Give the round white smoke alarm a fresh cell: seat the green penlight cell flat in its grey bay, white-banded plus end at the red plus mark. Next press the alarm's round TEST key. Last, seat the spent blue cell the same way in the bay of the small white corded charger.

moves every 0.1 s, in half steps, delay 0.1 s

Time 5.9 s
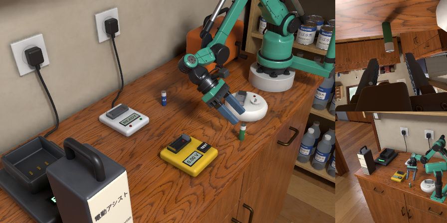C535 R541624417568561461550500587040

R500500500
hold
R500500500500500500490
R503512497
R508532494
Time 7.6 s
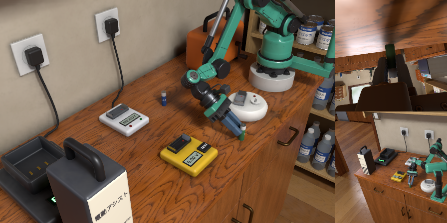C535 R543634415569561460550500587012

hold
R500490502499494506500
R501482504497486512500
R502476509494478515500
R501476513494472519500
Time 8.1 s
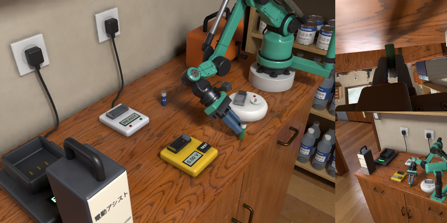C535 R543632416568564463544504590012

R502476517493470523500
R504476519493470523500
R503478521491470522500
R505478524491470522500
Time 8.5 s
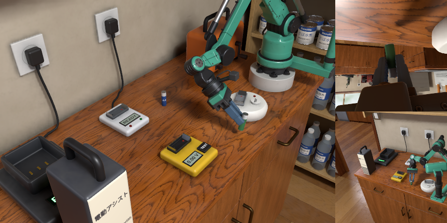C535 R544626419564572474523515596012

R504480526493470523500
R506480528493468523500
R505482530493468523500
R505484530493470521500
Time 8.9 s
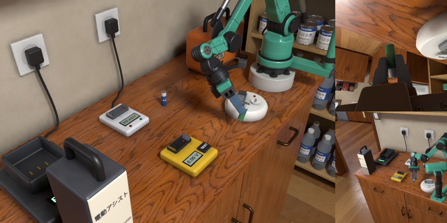C535 R545622425556581483498522597012

R505486530493472521500
R505486530491470522500
R507488532491470522500
R505490532493470523500
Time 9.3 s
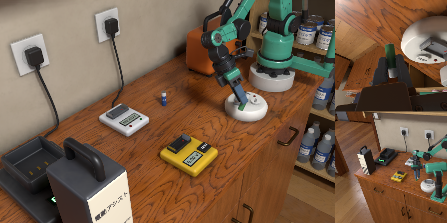C535 R546619431545589488473526593012

R505492532493470523500
R505492532493470523500
R505494530493470521500
R505496530493470523500
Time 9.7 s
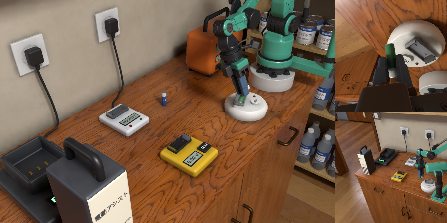C535 R547617438532594492450524583012

R504498528493470523500
R504500526493470523500
R503502523491470521500
R501504521491470521500
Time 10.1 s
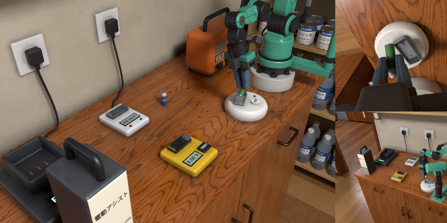C535 R548617444518598492429518569012

R502508519493470523500
R502510517493470523500
R499512512493470523500
R498512508493472521500
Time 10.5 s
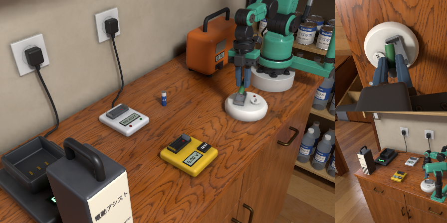C535 R548619448504599488414509550012

R499514506494476519500
R499514504495484513500
R500508502496492507500
hold
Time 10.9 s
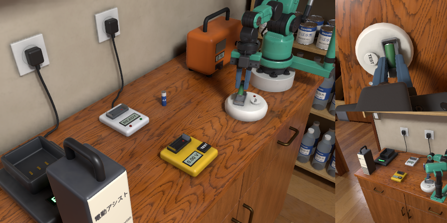C535 R548622449494599484407500537012

hold
hold
R500510498500498498500
R500518498
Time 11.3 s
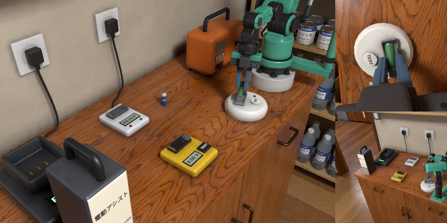C535 R548622448494598483407500536012

R500522498
R502522500
R502518502
R503512505
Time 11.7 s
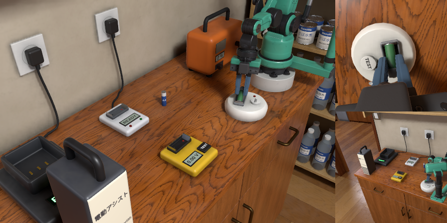C535 R548627448494598483406501535012

R503510507
R503512507
R503514507
R501512504
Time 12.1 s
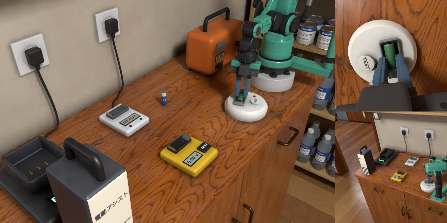C535 R548629450494598483406501535013

R502508502
hold
hold
hold
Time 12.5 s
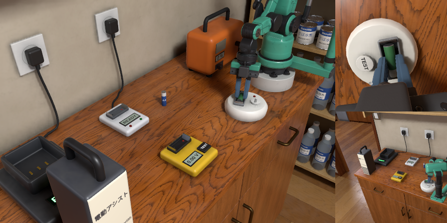C535 R548630450494598483407501535013

R500500500500500500500
hold
hold
hold
R500500500500500500510
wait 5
R500496500
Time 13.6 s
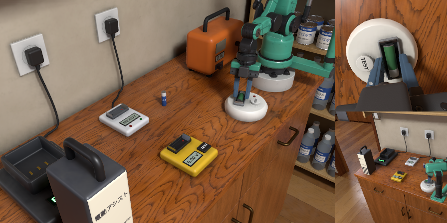C535 R548630450494598483407501535023

R500488500502500500500
R500480500
R500478500
R500482500
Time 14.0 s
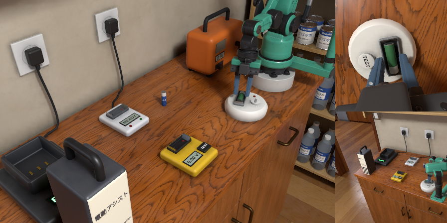C535 R548626450494598484406500535023

R500490500
hold
hold
R504488501504492499477
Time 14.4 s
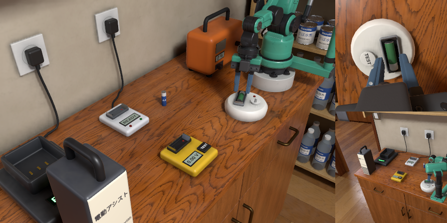C535 R548625450494598484407500535023

R506474499511484498500
R513470497515474497500
R522474495517470498500
R528486492519468498500
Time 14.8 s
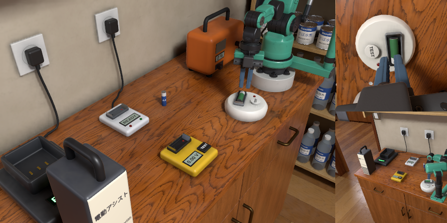C535 R551620449497600492402499520000

R531498491519466498500
R531514491519466496500
R527526492519468496500
R520538494519470498500
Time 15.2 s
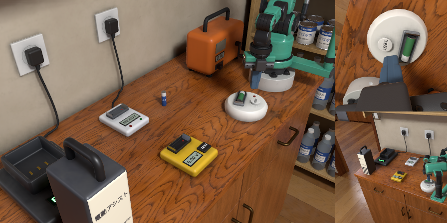C535 R557622447499600506400500496000

R513544497515474497500
R508540500511482498500
R504528501
R500518500
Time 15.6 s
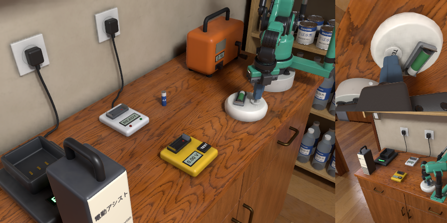C535 R559630447499599514402501483000

R500514500
R500508500
hold
hold
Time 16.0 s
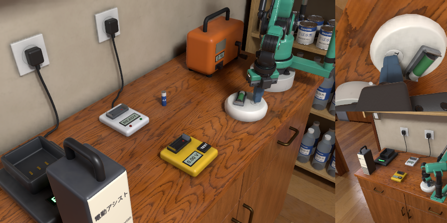C535 R559631447499599514402501483000

R498482500502500500500
R489462502506498501500
R462456506518498504500
R430462509527498506540
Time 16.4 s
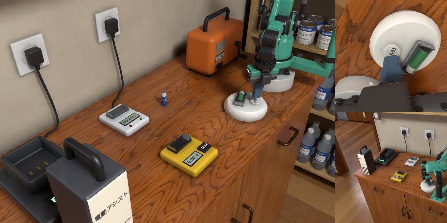C535 R556625448498598520402501482000

R409472510529498507500
R399480510525496506500
R395486509523496505500
R393490510521498507500
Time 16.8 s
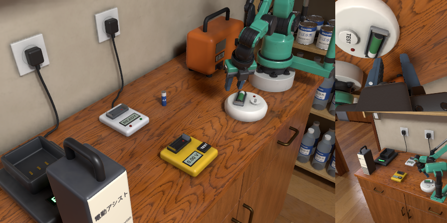C535 R536620449493592538402501480040

R395494509521498507500
R395496509521498507500
R395500509521496505500
R393504508521496505500
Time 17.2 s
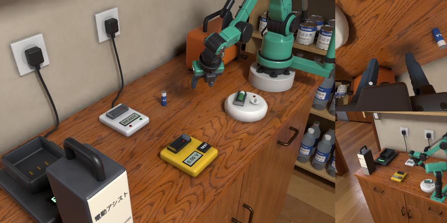C535 R514620451490585551402501479040

R396510507525496508500
R402516508527496508500
R431520507525496508500
R462520504519498506500
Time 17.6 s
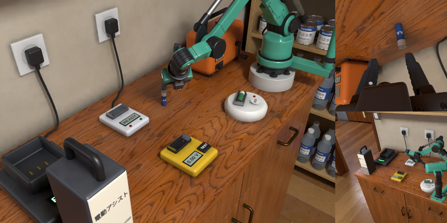C535 R495622453485574565403501477040

R484514500
R494506501504498501500
hold
hold
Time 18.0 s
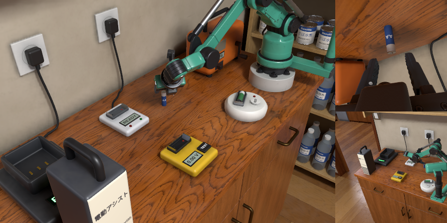C535 R493624454483570569403501476040

R499520506500500502490
R497538512
R495546511
R496542507
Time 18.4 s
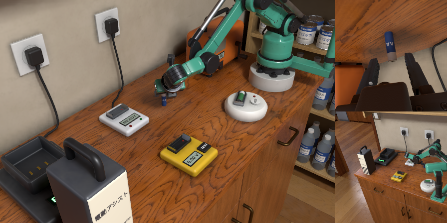C535 R493630455483570569403500476030

R499526504
hold
hold
R500500500498500500470
hold
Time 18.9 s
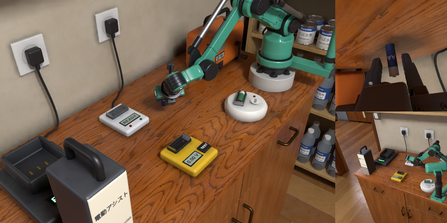C535 R492634456483571569403500476030

hold
hold
hold
hold
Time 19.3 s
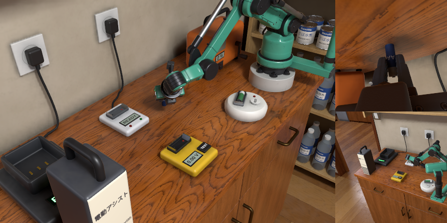C535 R492634456483571568403500476013

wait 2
R498490498494504501500
R497482497485508503500
R495478495476512507500
R492478492470514507500
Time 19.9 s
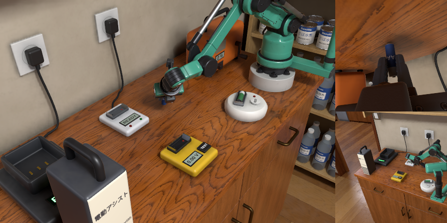C535 R492631455484575564402497479013

R486478491468516507500
R482478490467516509500
R480482489467514509500
R476482486465514508500
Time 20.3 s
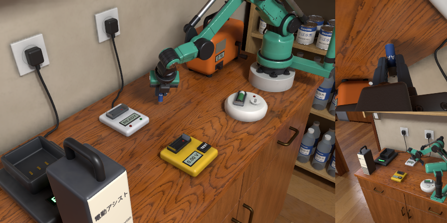C535 R489627453486587546401488492013

R473484486466516506500
R471486485465516508500
R470488487467516509500
R468490487467516509500
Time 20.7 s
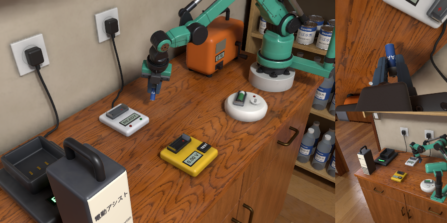C535 R483624450484595525402482507013

R467492484465516508500
R467492484468514507500
R464494486468516507500
R465496484465516508500
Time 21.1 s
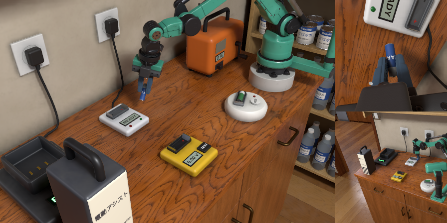C535 R476622447481598504404481522013

R467498484465516508500
R466498486465514508500
R468500487467514509500
R468502487467516509500
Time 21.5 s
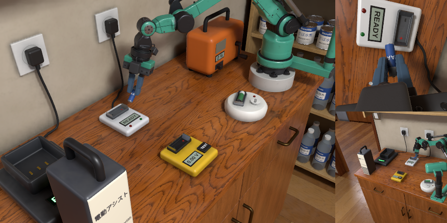C535 R469621444474595482409483538013

R470504487468516507500
R472506487466516506500
R476508488465516508500
R480510489467516509500
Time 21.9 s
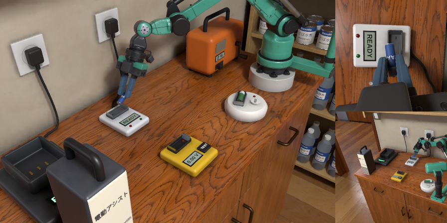C535 R463623441465585461416490553013

R483512492468514507500
R485512493468514507500
R489514493474512506500
R493514496480510506500
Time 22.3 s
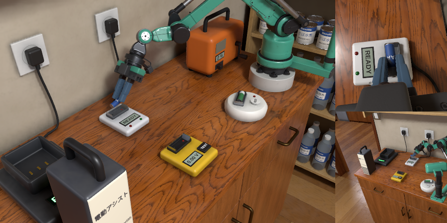C535 R460625439456573448422498563013

hold
hold
hold
R500512500
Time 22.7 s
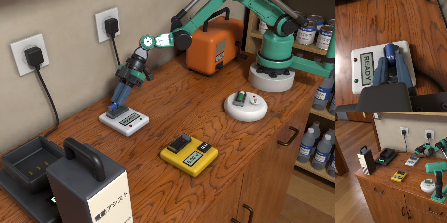C535 R459626439454570446424500564013

R502522500498500500500
R502522500
R500516500
R500510500
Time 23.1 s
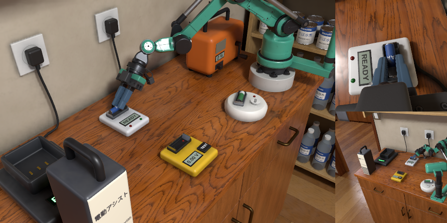C535 R459630439454570445424501564013

hold
hold
hold
R500500500500500500510
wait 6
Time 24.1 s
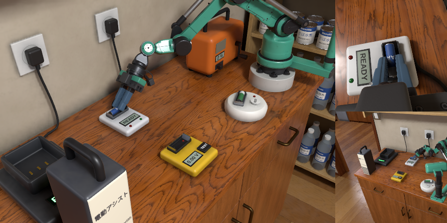C535 R459631439454570445424501564013

hold
R500488500
R503468503
R511448513500500500537
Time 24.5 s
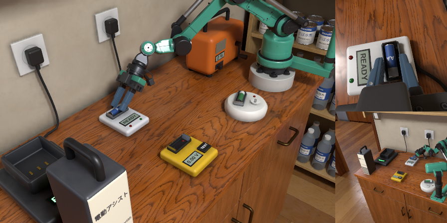C535 R459629439454570445424501564023

R522434528
R534432541
R542442551
R540456548
